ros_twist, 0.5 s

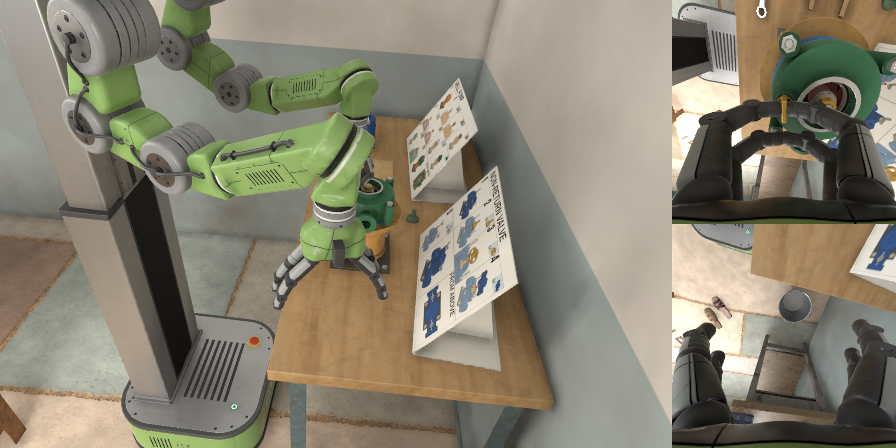R 445 -361 307, 0 -1 -100, 96 28 0, 126, tips 18 -82 142, 18 82 142, -18 82 142, -18 -82 142. L 445 68 229, 1 -7 -100, 99 16 -1, 1, tips 19 8 130, 18 -9 131, -18 -6 129, -18 4 129. Base. Camera 483 -854 836, -5 78 -62, 99 11 5

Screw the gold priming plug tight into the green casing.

right_twist: {linear: {x: 0.000, y: 0.000, z: 0.000}, angular: {x: 0.00, y: 0.00, z: 0.00}}
right_gripper: {position: 0.126}
right_thumb: {thumb_x: 0.000, thumb_y: 0.000, thumb_z: 0.000}
right_index: {index_x: 0.000, index_y: 0.000, index_z: 0.000}
right_middle: {middle_x: 0.000, middle_y: 0.000, middle_z: 0.000}
right_ring: {ring_x: 0.000, ring_y: 0.000, ring_z: 0.000}
left_twist: {linear: {x: -0.029, y: 0.011, z: -0.002}, angular: {x: 0.00, y: 0.00, z: -1.98}}
left_gripper: {position: 0.000}
left_thumb: {thumb_x: 0.000, thumb_y: 0.000, thumb_z: 0.000}
left_index: {index_x: 0.000, index_y: 0.000, index_z: 0.000}
left_middle: {middle_x: 0.000, middle_y: 0.000, middle_z: 0.000}
left_ring: {ring_x: 0.000, ring_y: 0.000, ring_z: 0.000}
cmd_vel: {linear: {x: 0.000, y: 0.000}, angular: {z: 0.000}}
